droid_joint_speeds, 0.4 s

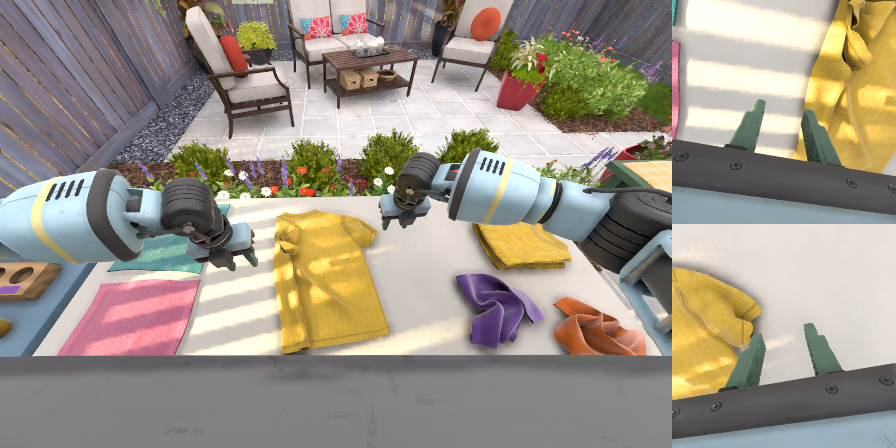R joints 97 32 -92 89 -110 75 53, 560 -166 858, 18 0 -98, 11 -99 1, 45. L joints 104 53 -100 120 -103 74 79, 420 217 890, 7 -8 -99, 18 -98 9, 42. Torso joints 455. Base. Head 0 52. Camera 160 0 1364, 62 0 -78, 0 -100 0

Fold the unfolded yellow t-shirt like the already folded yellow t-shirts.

[-0.05, -0.32, -0.03, -0.34, -0.03, -0.05, -0.19, 0.59, -0.01, 0.53, 0.08, 0.38, 0.23, -0.04, -0.20, 0.59, 0.000, 0.000, 0.000, 0.000, 0.00, 0.00]
